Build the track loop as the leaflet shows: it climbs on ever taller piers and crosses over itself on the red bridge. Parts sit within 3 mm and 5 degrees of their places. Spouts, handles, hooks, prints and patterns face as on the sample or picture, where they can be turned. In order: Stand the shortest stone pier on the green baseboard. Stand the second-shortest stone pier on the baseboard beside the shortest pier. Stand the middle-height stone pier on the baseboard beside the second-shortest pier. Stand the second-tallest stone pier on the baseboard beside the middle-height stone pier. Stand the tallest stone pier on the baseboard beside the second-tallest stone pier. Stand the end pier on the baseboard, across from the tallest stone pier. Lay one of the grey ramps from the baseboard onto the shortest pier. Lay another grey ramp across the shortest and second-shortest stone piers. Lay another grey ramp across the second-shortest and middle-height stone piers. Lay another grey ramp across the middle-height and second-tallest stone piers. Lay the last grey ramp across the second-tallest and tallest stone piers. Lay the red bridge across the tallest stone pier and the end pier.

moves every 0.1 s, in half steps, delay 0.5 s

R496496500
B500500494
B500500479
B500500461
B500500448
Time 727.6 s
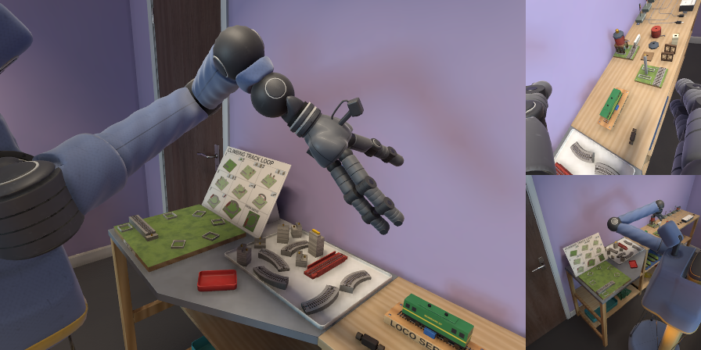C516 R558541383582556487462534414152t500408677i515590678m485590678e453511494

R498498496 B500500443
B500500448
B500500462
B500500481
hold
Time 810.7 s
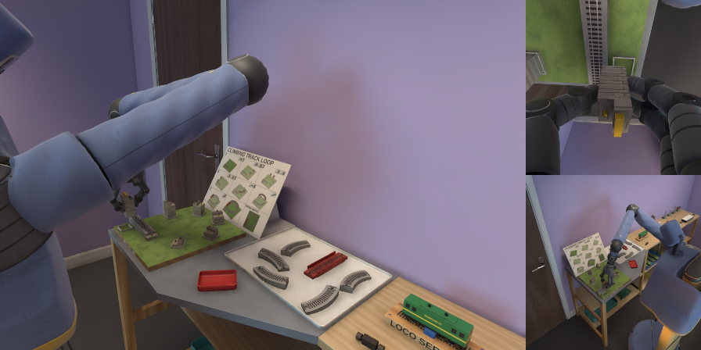C516 R378611518482595524422501437027t500474675i515524678m485525677e488498452

hold
hold
hold
hold
hold
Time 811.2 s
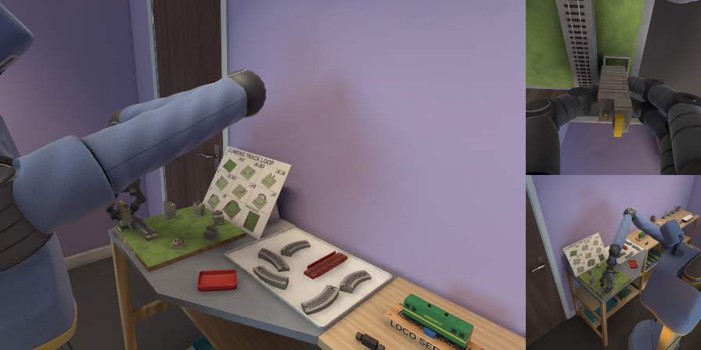C516 R375618519480595524422499437027t500474675i515524678m485525677e486506458

R500500498
hold
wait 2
R496500500
R496504496
R496508494498500500500
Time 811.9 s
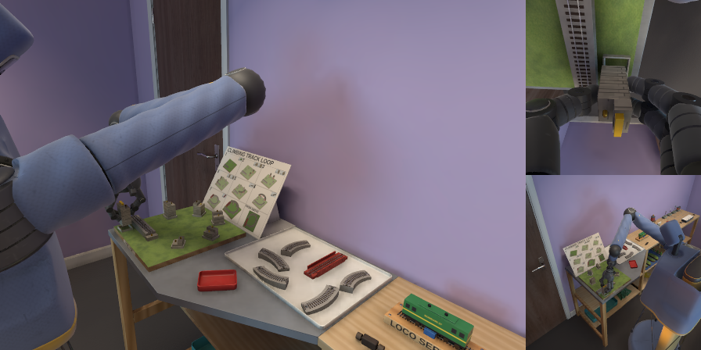C516 R375619519480595524422500437027t500474675i515524678m485525677e486505457

R498508494
R498508498498502500500
R498510498
R498510500
R498510500
R498508500
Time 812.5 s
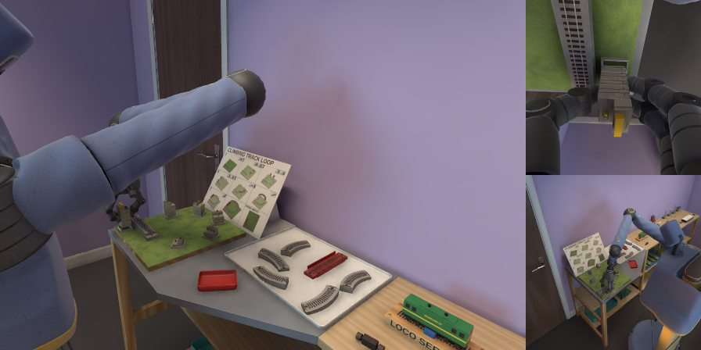C516 R375620518480595523422499437027t500474675i515524678m485525677e486506458

R498506500m500475490
hold
hold
hold
R498500500t500517494i500486496m500486496
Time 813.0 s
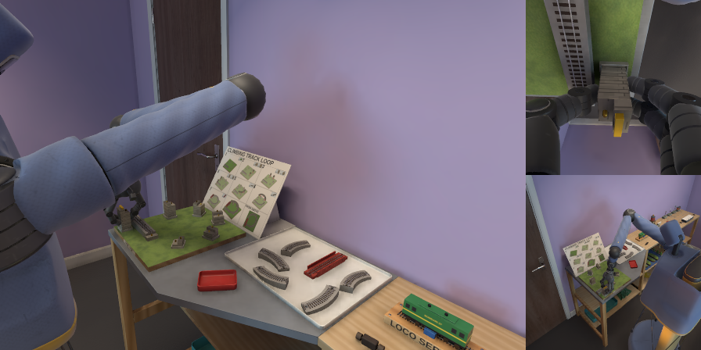C516 R375623518480595523422498437027t500474675i515524678m485525677e486508458

Rt500502500i500498500m500499500
Rt500499500i500501500m500501500
R498498500t500498500i500502500m500502500
R498488500t500497500i500503500m500503500
R498474498t500494500i500507500m500506500
R498452498t500494500i500507500m500506500
R504432496500502500500e503454476
R522420489500508498500
R545416482500512496500
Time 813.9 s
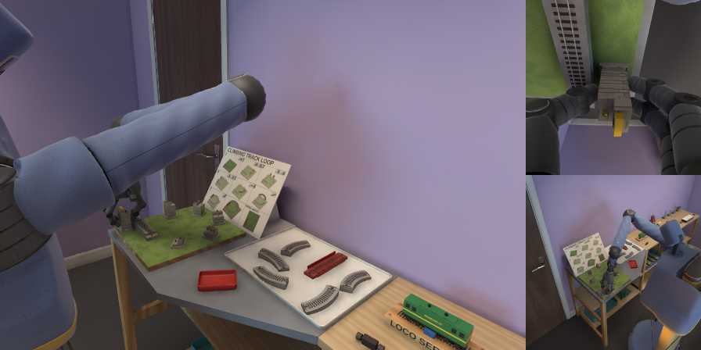C516 R375624518480595523422498437031t500472676i515526678m485527678e486509459

R565426473500514494500
R579438466500516492500
R588450464500518492500e538454420
R592456462502518490500
R594464460502520490500
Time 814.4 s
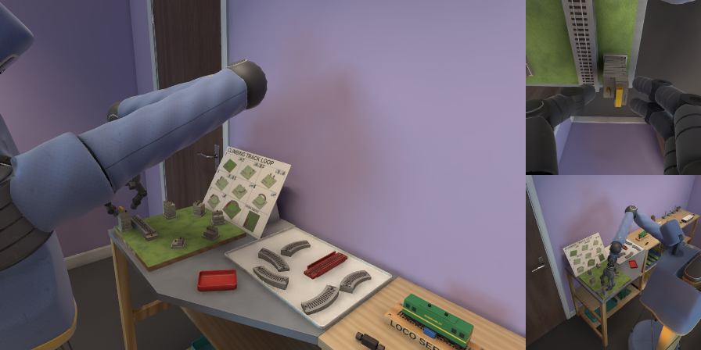C516 R377610517481595523420499440046t500465676i515534678m485533678e487499453

R592470460502520490500
R594476462504520490500e536478420
R596478461504522490500e534478418
R598480459504522490500e534484416
R598482459504522490500e534492416
